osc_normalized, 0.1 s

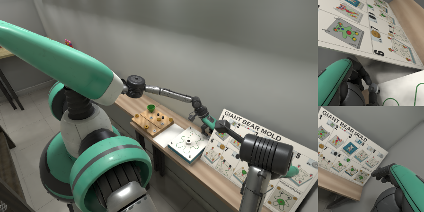R 338 -400 369, 0 0 -100, 100 0 0, 96, tips 15 -12 123, 21 106 124, 4 106 125, -13 107 122, -28 104 102. L 583 -48 66, 0 0 -100, -42 91 0, 7, tips 18 -31 107, 18 -61 109, 6 -43 69, -10 -41 61, -21 -40 55. Base. Camera -12 -479 810, 42 68 -60, 83 -55 -3

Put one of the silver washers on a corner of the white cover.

[0.000, 0.000, 0.000, 0.000, 0.000, 0.000, -1.00, 0.000, 0.000, 0.000, 0.000, 0.000, 0.000, 0.000, 0.000, 0.000, 0.000, 0.000, 0.000, 0.000, 0.000, 0.000, 0.003, 0.003, -0.004, -0.003, -0.014, 0.000, 0.93, 0.000, 0.000, 0.000, 0.000, 0.000, 0.000, 0.000, 0.000, 0.000, 0.000, 0.000, 0.000, 0.000, 0.000, 0.000, 0.000, 0.000, 0.000]
